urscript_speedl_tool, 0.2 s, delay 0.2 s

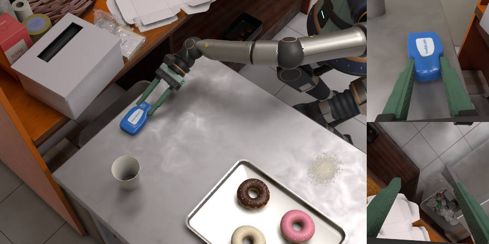R 207 1027 1247, 0 100 0, 6 0 -100, 80. L -161 1200 836, -65 42 -64, -74 -15 66, 35. Camera 1225, -3 84 54, 100 4 0

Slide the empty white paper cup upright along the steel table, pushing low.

speedl(in_tool([0.000, 0.001, 0.000, 0.00, 0.00, 0.00]), a=5) # right
rq_move(0) # right
speedl(in_tool([0.001, 0.000, 0.001, 0.00, 0.00, 0.00]), a=5) # left
rq_move(145) # left
